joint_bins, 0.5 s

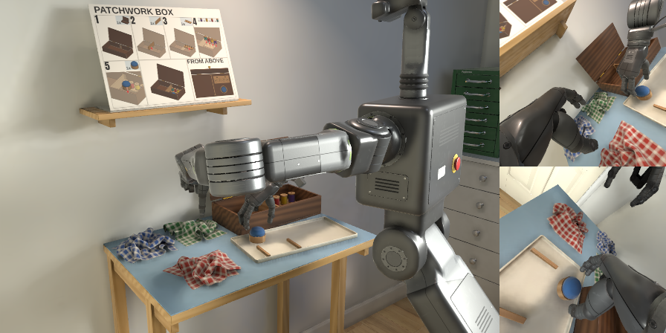R joints 74 21 -94 101 50 -51 21, 441 57 67, 16 -8 -98, 41 91 -1, 68, tips 15 5 124, 24 88 125, 6 88 125, -10 40 66, -21 39 60. L joints 107 80 -117 113 108 -23 -24, 463 278 201, 25 -23 -94, -69 64 -34, 73, tips 15 -2 125, 24 -90 126, 6 -91 125, -10 -40 66, -21 -39 60. Torso joints 321. Base. Camera -393 1082 604, 62 -74 -26, -77 -64 -2

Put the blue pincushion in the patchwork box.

121 126 120 119 120 140 129 181 128 128 128 128 128 128 128 128 128 128 128 128 128 128 128 129 128 128 128 128 127 129 195 128 128 128 128 128 128 128 128 128 128 128 128 128 128 128 127 128 128 128
